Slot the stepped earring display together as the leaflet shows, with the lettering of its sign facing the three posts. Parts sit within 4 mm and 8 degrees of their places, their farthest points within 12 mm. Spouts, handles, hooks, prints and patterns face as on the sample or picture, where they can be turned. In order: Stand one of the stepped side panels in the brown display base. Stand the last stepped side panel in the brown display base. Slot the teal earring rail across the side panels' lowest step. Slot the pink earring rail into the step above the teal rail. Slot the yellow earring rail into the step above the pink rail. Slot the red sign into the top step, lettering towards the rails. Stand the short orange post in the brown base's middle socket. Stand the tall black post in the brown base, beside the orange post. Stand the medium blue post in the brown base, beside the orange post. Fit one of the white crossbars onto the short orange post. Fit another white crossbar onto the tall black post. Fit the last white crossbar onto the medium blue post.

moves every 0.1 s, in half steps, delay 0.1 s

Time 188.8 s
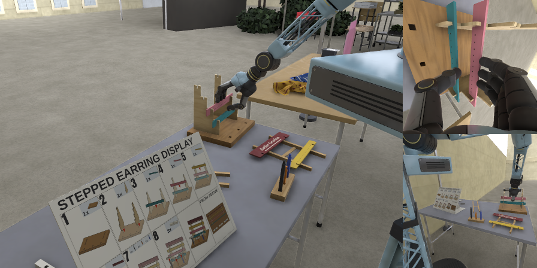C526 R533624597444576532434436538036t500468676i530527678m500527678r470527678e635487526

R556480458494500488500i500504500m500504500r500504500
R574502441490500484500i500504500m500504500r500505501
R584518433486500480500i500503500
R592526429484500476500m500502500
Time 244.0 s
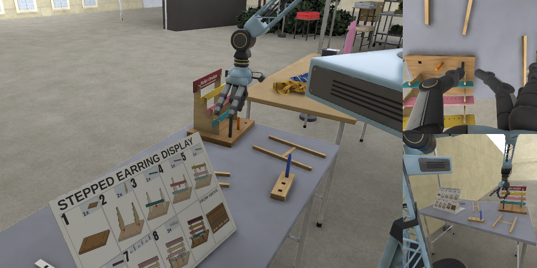C526 R544618556497600495450495413022t500476676i530624657m500521678r470625656e621467522

R561508396498498498500e518450482
R561508396498498500500e512452482
R561508396498498500500e506456482
R561508396498498500500
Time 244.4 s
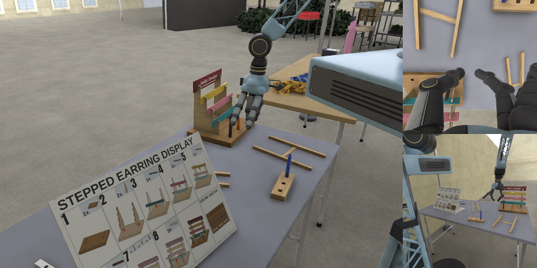C526 R557620533497600495452495413022t500476676i530625657m500521678r470625657e623455518

R561510398498496498500
R559508400e468460480
R555508404500498498500e462466482
R549508414500498500500
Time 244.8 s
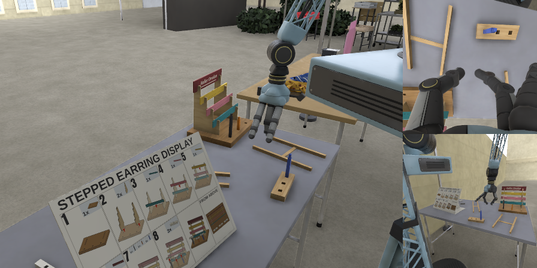C526 R570622511498600495453495412022t500476676i530625657m500521678r470625657e616446514

R545508424
R540510434
R532512448
R520510466498498500500
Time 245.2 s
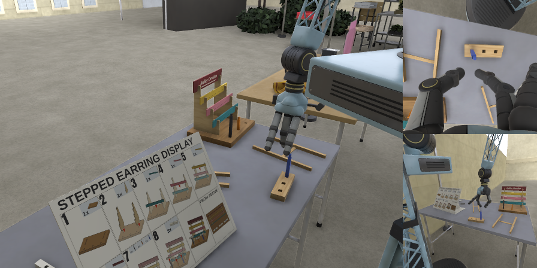C526 R580624495497600495454494411022t500476676i530625657m500521678r470625657e621448515

R508506484
hold
hold
hold
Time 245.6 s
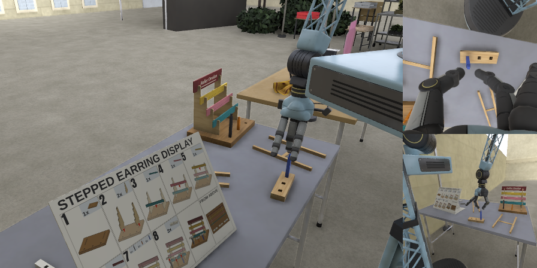C526 R582625492497600494455494411022t500476676i530625657m500521678r470625657e622449515

hold
R500520502502500500500
R500540502t500502500m500498500
R502542502t500505500m500494500
R500532502t500505500
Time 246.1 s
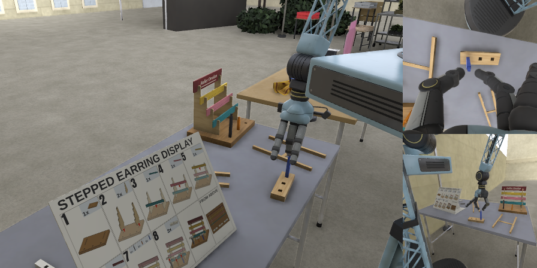C526 R582631492498600495455494411020t500477676i530625657m500520678r470625657e624457519

R500518500t500505500m500494500
Rt500505500m500494500
Rt500505500m500494500
Rt500505500m500494500
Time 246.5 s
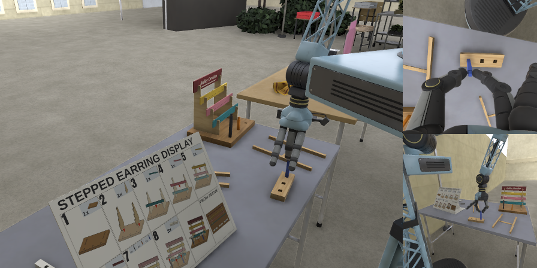C526 R582634492498600495455494411008t500483676i530625657m500513679r470625657e625460520

Rt500504498m500494497
Rt500511495i500497503m500481491r500497503
Rt500519490i500493506m500470482r500493506
Rt500522489i500493506m500467481r500491508
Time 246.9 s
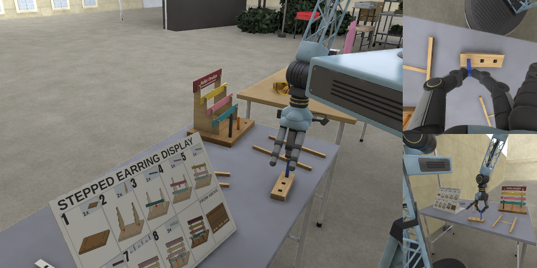C526 R582634492497600495455495411002t500485675i530622659m500510678r470622659e625460520

R500496500i500492506m500467481r500492507
R500482500i500492506r500492506
R498466502i500492506r500492506
R496456514i500492505m500468482r500494504
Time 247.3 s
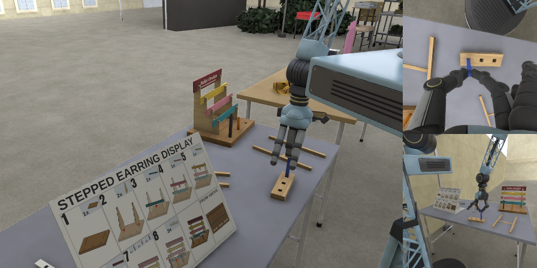C526 R582630493497600495455494411001t500485675i530613666m500510677r470612667e624455518

R494456530i500492505r500494504e460436468
R488470550i500492505r500497502e442446470
R482486568i500492505r500497502e446466480
R481494578e494494496
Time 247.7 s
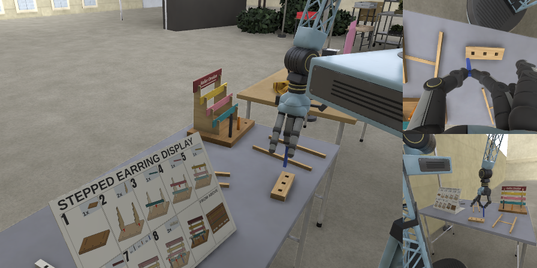C526 R579623503497600495455495411001t500486675i530604672m500510677r470607671e614444513

R481496584500502498500e540516510
R483496590e560528516
R477496598e548532516
R471496610e540536518
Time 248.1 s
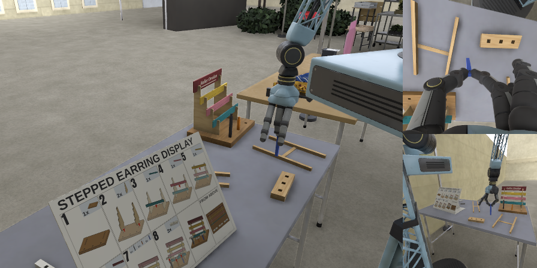C526 R575622522498600495454495411001t500486675i530600675m500510677r470606672e624449515

R471496616500502502500e538544520
R473496620e532550520
R473496620502502500500e522554520
R469496618
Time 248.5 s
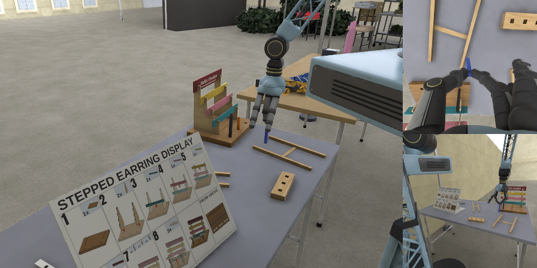C526 R568621548498600495453494412001t500486675i530600675m500510677r470606672e632461520

R469496618
R471496620502502502500
R473498620
R471502618e474566518
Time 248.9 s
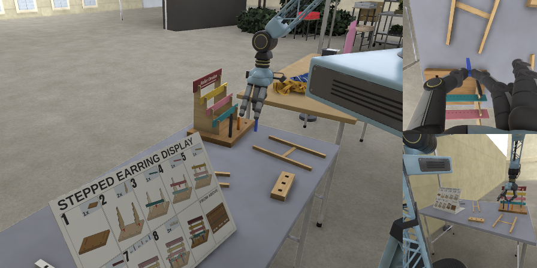C526 R562620574497600494452494413001t500486675i530600675m500510677r470606672e630474524

R471506616504502500500e464572518
R471510612e456580518
R477512602
R479514586
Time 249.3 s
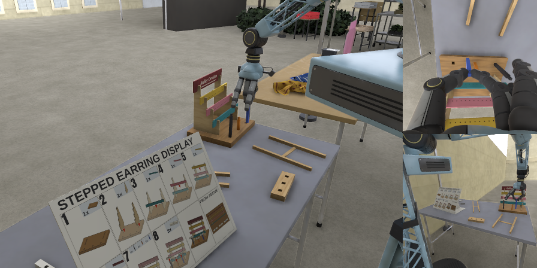C526 R556622598497600494451494413001t500486675i530600675m500510677r470606672e622491528

R484514562504502498500
R490514532
R496512512
hold
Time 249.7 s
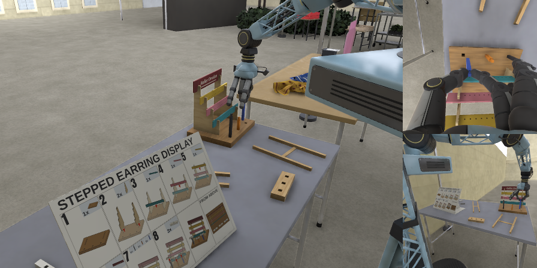C526 R554625607498600495450495413001t500486675i530600675m500510677r470606672e615500528

hold
hold
hold
hold
R502500500
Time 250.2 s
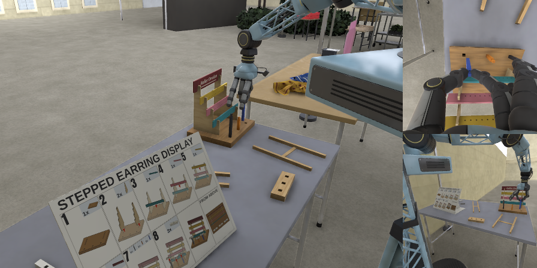C526 R554625607498600496450496413001t500486675i530600675m500510677r470606672e615499528

R506502502
R508504504
R510504504
R510502504498500502500
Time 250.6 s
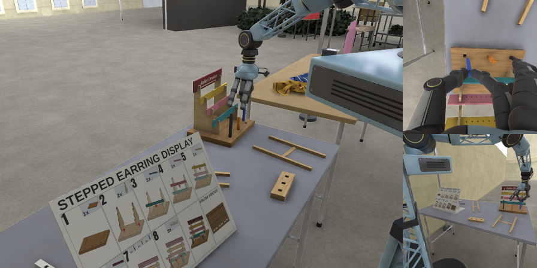C526 R555626608498600496450496413001t500486675i530600675m500510677r470606672e616500528

R510502504
R510504506
R508504506
R508504504
